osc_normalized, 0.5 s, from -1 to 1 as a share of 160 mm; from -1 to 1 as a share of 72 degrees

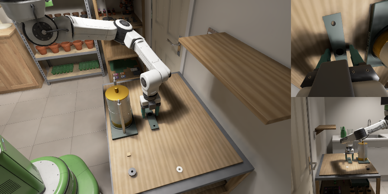R 598 -331 30, -1 0 -100, -87 49 1, 62. Base. Camera 203 -724 658, 50 54 -67, 72 -69 -2

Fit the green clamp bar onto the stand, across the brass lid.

[0.001, 0.001, -0.001, 0.004, -0.005, -0.001, 0.58, 0.000, 0.000, 0.000]
